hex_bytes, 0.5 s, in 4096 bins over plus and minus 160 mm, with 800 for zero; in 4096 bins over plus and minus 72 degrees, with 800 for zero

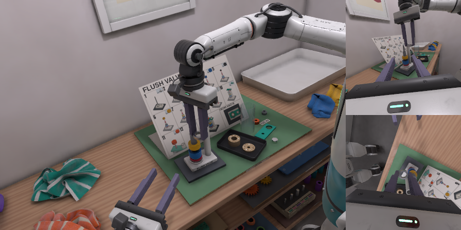R 8 475 601, 0 100 -1, -72 0 70, 34. L -102 506 465, 42 0 91, 91 0 -42, 60. Base. Camera 682, -9 55 83, 99 15 0

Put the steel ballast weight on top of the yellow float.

6D8A636ED7FE7FE9ECC1F800800800800800800883800800800
